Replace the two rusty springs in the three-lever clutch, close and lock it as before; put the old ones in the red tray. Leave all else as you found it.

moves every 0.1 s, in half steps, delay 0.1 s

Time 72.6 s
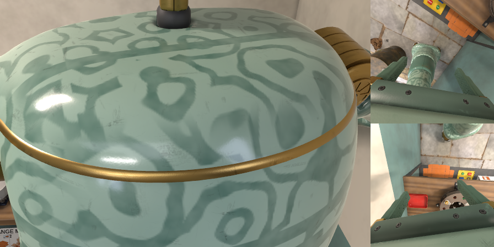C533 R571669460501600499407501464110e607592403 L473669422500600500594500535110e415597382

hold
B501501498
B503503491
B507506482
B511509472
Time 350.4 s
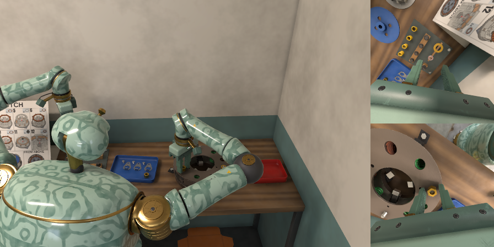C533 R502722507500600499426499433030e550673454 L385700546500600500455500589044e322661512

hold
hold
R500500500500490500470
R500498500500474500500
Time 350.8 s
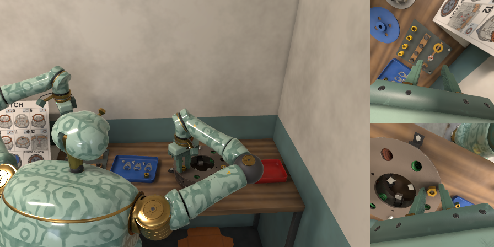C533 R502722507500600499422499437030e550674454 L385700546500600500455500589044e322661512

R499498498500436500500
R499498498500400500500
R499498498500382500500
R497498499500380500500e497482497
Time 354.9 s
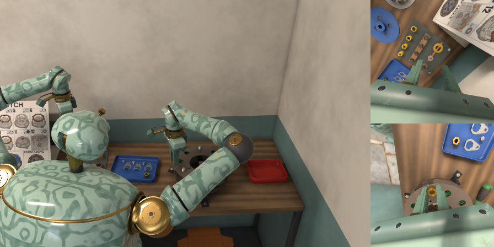C533 R491716511500600498472502596018e541658457 L384700546500600500455500589044e322661512

R435500521503614501500
R436500523503614501500
R436500523500612500500
R435500521500612500500
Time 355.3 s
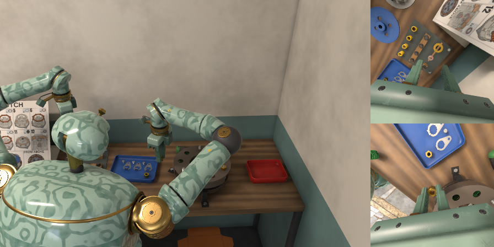C533 R478717516500600499551501586018e534658468 L385700546500600500455500589044e322661512

R437500520500614500500
R441506519503614501500
R443516519503606501500
R445538518500576500500e458520539
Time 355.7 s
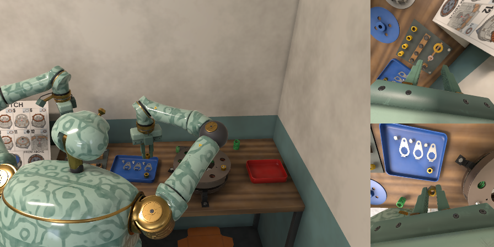C533 R465718520500600499598501522018e524659477 L384700546500600500455500589044e322661512

R445562518500544500500
R452580516
R462584512503506501500
R479556507
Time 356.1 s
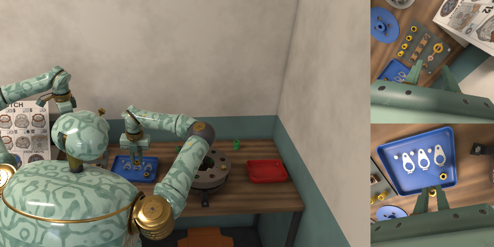C533 R454731524500600498600500494018e516666486 L384700546500600500455500589044e322661512

R492522502
hold
R501498497
hold
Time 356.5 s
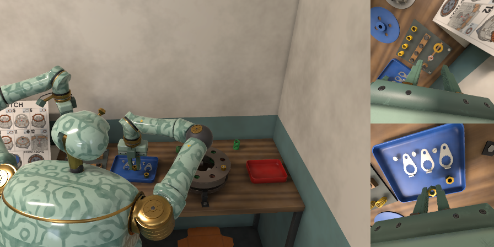C533 R452737524499600499600500493018e514670488 L385700546500600500455500589044e322661512

hold
hold
hold
R502498499
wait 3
R497516499
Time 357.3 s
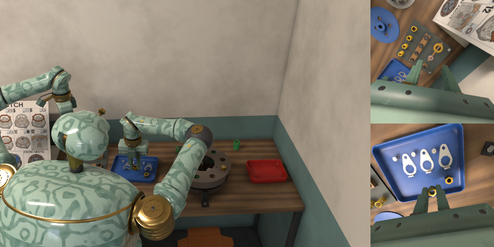C533 R453736524499600499600500493018e514670488 L385700546500600500455500589044e322661512

R497534499
R499542498
R499536498
R499524498
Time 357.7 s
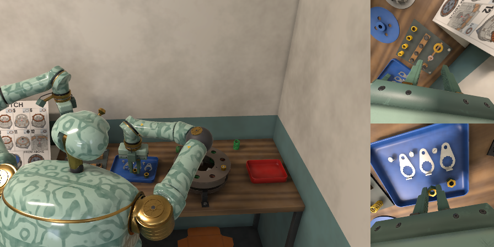C533 R453742524500600499600500493018e514674489 L385700546500600500455500589044e322661512

R500512500
R500506500
R499506498
hold
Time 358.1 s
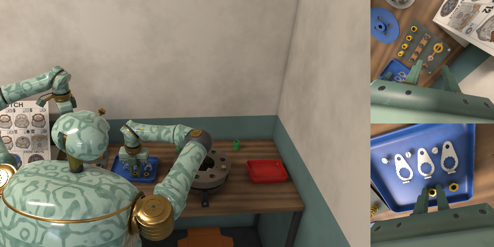C533 R453746524500600499600500493018e514676489 L385700546500600500455500589044e322661512

hold
R500498500
hold
hold
hold
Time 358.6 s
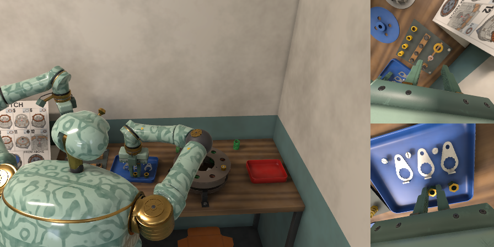C533 R453746524500600499600500493018e514676490 L385700546500600500455500589044e322661512

R499498498500500500512
hold
hold
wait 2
R499476498
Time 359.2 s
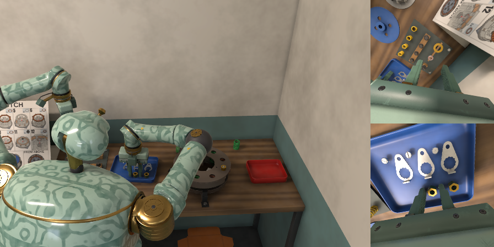C533 R452746524500600499600500493030e514676490 L385700546500600500455500589044e322661512

R499442498
R501406497
R504386499
R522388495497516499500
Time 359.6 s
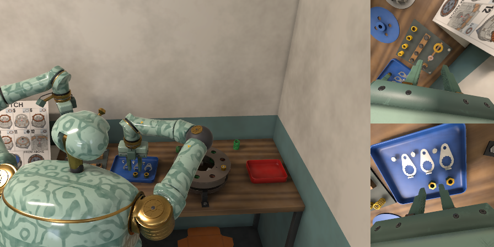C533 R453732524499600499600501493030e514666487 L384700546500600500455500589044e322661512

R546406491497540499500
R575438486500572500500
R599468482500600500500
R613490480500614500500
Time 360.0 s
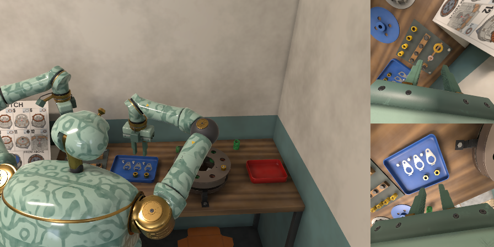C533 R461716523500600499594500466030e520659481 L384700546500600500455500589044e322661512

R619498478499618498500
R621500477499620498500
R621500477499620498500
R623500477499620498500
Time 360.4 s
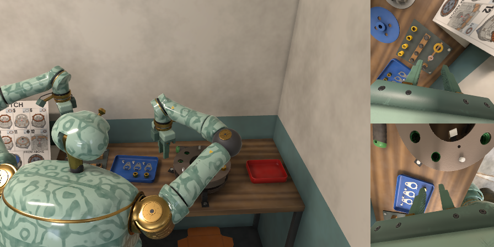C533 R486715519499600499537500407030e536662468 L384700546500600500455500589044e322661512

R623500477499620498500
R621500477499620498500
R622500479499620498500
R622500479499620498500
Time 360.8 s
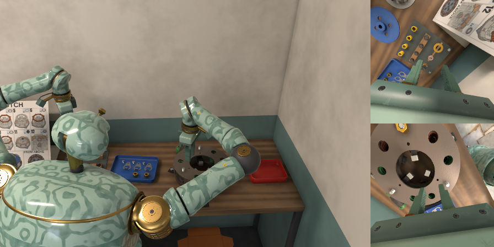C533 R511714514499600499453499412030e548666453 L385700546500600500455500589044e322661512

R621502477499618498500e526516443
R605512480499600498500e519516456
R579522485499576498500e513518470
R546524491499546498500
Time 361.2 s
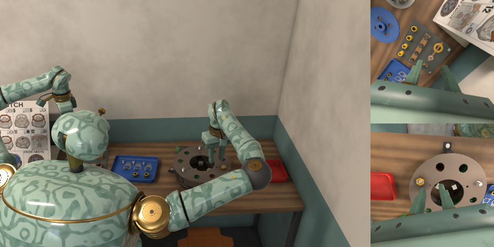C533 R535715510499600499404499473030e553670442 L385700546500600500455500589044e322661512

hold
R502500499
hold
R500500500500500500500
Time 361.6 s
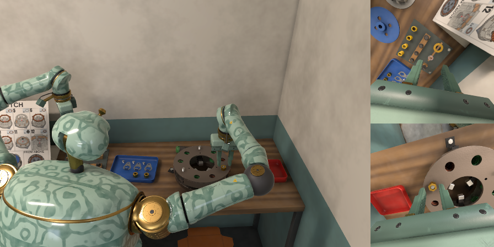C533 R540718509500600499400500493030e555672440 L385700546500600500455500589044e322661512

hold
R499502498
R499510498
R499518498
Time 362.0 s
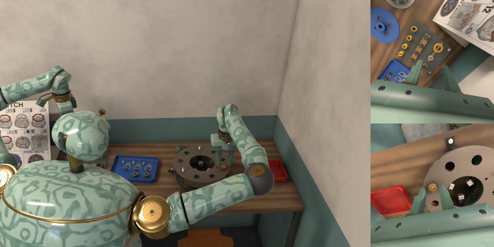C533 R541719509500600499400500493030e555673440 L385700546500600500455500589044e322661512

R497524499
R497520499
R499510498
hold
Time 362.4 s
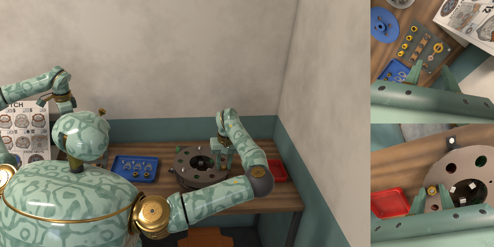C533 R540723509500600499400500493030e555675440 L385700546500600500455500589044e322661512

R499500498
hold
hold
R500498500500498500470
R500498500500490500500
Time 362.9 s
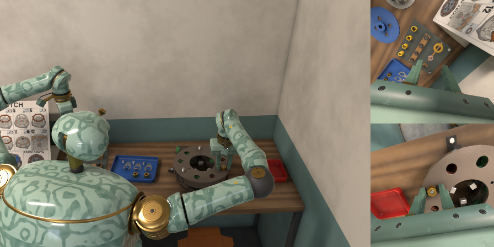C533 R540723509500600499400500493029e555675440 L385700546500600500455500589044e322661512

R499498498500450500500
R499498498500408500500
R499498498501386502500
R499498498498382501500
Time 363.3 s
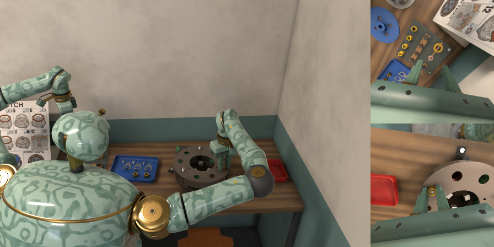C533 R540723509500600499413499451018e555674440 L385700546500600500455500589044e322661512

R499498498498382501500
R499498498500382500500e496486499
R499498498500382500500
R499498498498380501500
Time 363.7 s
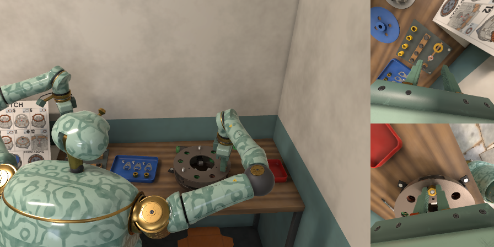C533 R540723509500600499480499402018e555672439 L385700546500600500455500589044e322661512

R499498498498380501500
R499498498498380501500
R499498498500382500500
R499498498500382500500e496484499
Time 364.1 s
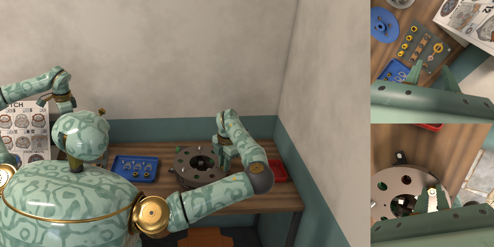C533 R540723509500600499569499428018e554670439 L385700546500600500455500589044e322661512

R499498498498382501500
R499498498498380501500
R499498498498380501500
R499498498500382500500
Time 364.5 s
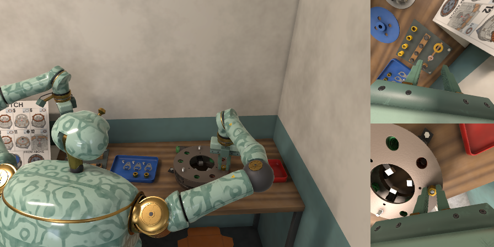C533 R540723509500600499600500495018e554668439 L385700546500600500455500589044e322661512

R499498498500382500500
R499498498498382501500
R499498498498380501500
R499498498498380501500
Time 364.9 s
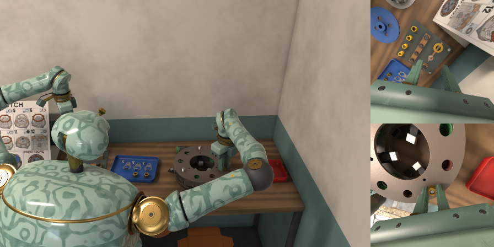C533 R540723509500600499569501572018e553667439 L385700546500600500455500589044e322661512

R499498498498382501500
R499498498498382501500
R499498498498382501500
R499498498498384501500
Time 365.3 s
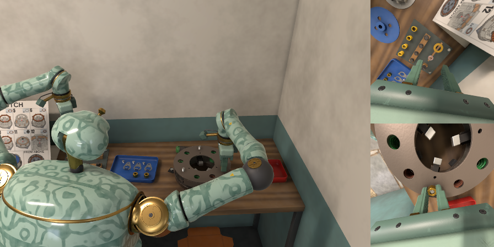C533 R540723509500600499491501600018e553666439 L385700546500600500455500589044e322661512

R499498498498398501500
R499498498498418501512
R499498498498450501500
R501498497500488500500
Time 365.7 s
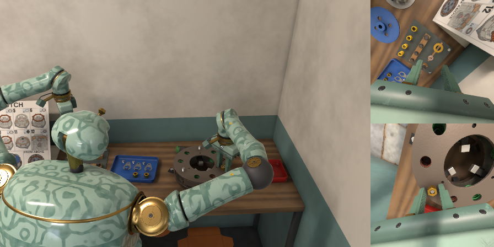C533 R540723509499600499431501572030e553665439 L385700546500600500455500589044e322661512

R500498500500544500500
R500500500500594500500
R499500498500620500500
R499500498500624500500
